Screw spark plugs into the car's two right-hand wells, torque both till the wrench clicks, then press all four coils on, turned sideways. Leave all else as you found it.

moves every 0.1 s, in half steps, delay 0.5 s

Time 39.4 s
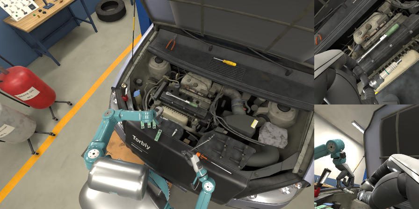C562 R533741296434545561508424564000t516544622i517552624m506546562e536769193 L494751364502600500452501412002t519466607i520444608m506455563e412727352

R576428548479502534500 L509498495488494471500
R580436549479500534500 L509498495485494471500
R586444552478500535500 L509500495485496471500
R581448554479502534500 L509500495488496471500
R572444554482504531500 L509500495488496471500e471518485
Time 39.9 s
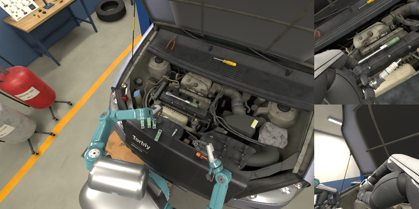C562 R549717306422533553529444577000t516544622i517552624m506546562e560758205 L495748363523597491455502411002t519466607i520444608m506455563e406730351

R548434551484506527500i507467479 L509498495488496471500
R521420548487508525500 L509500495488496471500
R500408545489510521500 L509500495486494469500
R486400544490512519500 L510500494486494469500
R476398542490512516500 L510500494488496471500
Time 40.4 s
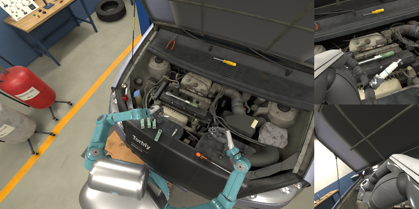C562 R569700320414517548543472586000t515544622i517552624m506546562e573743221 L499747362548586481460503409002t519466607i520444608m506455563e398736347

R466402540492510515500t508534480i507468480 L510500494488496471500
R452410537493510514500i507469480 L510502494488496471500
R434420531495512510500 L510502494488496471500
R418430524498512504500t508534479e500452524 L512502495488494471500
R406438521500510503500e495454525 L510502494485494471500
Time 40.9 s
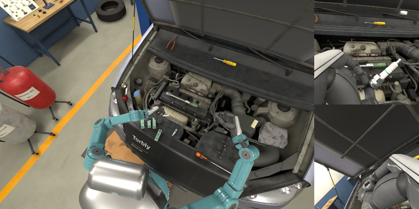C562 R572677332415505553553492585000t514544622i517551624m506546562e578727234 L502746360570567475464502407002t519466607i520444608m506455563e392742342

R401442518501508502500 L510502494485496471500
R398442517500510500500 L512502495488496471500
R400442519500510500500 L513502494488494471500
R401442518500510500500 L515502492488494471500
R403444516500508500500t508535479 L512502492488496471500
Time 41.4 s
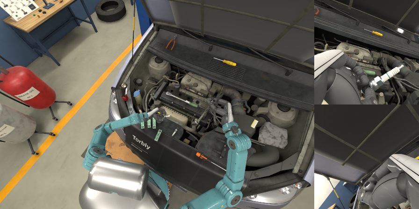C562 R556656341420501561561500580000t514544622i517551624m506546562e579712243 L506746358586543472469500405001t519466607i520444608m506455563e390751335

R405446516500508500500 L510502494489496472500
R420454514498508501500 L509502495489496478500
R444466509 L509500495491496484500
R470480505500504500500t508535479 L506500498496498490500
R489492502
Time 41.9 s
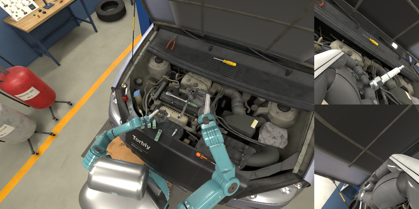C562 R530641346426500567567500574000t515544622i517552624m506546562e574700255 L510745357595515472472497404001t519466607i520444608m506455563e392760324

hold
hold
hold
hold
L501490502503502503500
